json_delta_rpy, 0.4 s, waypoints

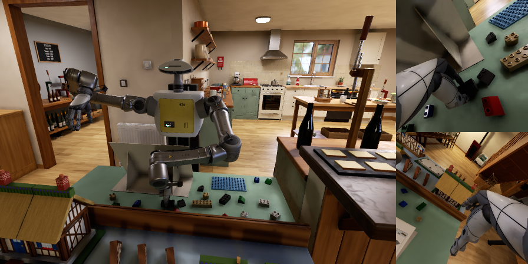R 452 -384 367, 0 0 -100, 100 0 0, 104, tips 9 -10 133, 25 112 135, 7 113 135, -11 113 131. L 531 39 21, 0 0 -100, 98 18 0, 13, tips 15 -30 134, 17 -70 135, 7 -47 75, -10 -43 67. Base. Camera 1329 291 637, -94 -12 -30, -13 99 0

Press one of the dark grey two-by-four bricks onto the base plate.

{"right": {"position": {"x": -0.1, "y": -0.3, "z": 0.0}, "rotation": {"roll": -0.1, "pitch": 0.0, "yaw": 0.0}, "thumb": {"thumb_x": 0.0, "thumb_y": 0.1, "thumb_z": 0.0}, "index": {"index_x": 0.0, "index_y": -0.1, "index_z": 0.0}, "ring": {"ring_x": 0.0, "ring_y": -0.1, "ring_z": 0.0}}, "left": {"position": {"x": 0.7, "y": 25.1, "z": 47.2}, "rotation": {"roll": 0.2, "pitch": 0.5, "yaw": 7.6}, "grip": 0.00, "thumb": {"thumb_x": 4.9, "thumb_y": -42.4, "thumb_z": -18.9}, "index": {"index_x": 7.1, "index_y": 42.3, "index_z": -22.2}, "middle": {"middle_x": 0.0, "middle_y": 0.0, "middle_z": -4.9}, "ring": {"ring_x": 0.0, "ring_y": -1.0, "ring_z": -4.8}}, "base": {"forward": -0.2, "left": 0.1, "turn_left": 0.0}}
